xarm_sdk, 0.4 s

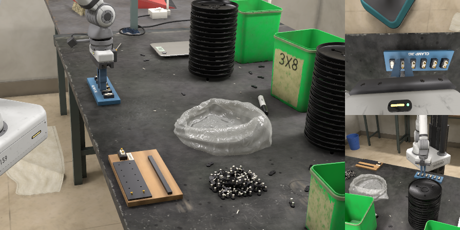R 274 336 805, 0 0 -100, -64 77 0, 9. Camera 919 -1003 1385, -27 87 -42, 95 31 3
arm.set_servo_cartesian([273.7, 335.7, 804.9, 179.9, -0.3, -140.0])
arm.set_gripper_position(73)

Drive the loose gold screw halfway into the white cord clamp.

arm.set_servo_cartesian([278.8, 333.7, 804.5, 179.9, -0.2, -90.9])
arm.set_gripper_position(75)
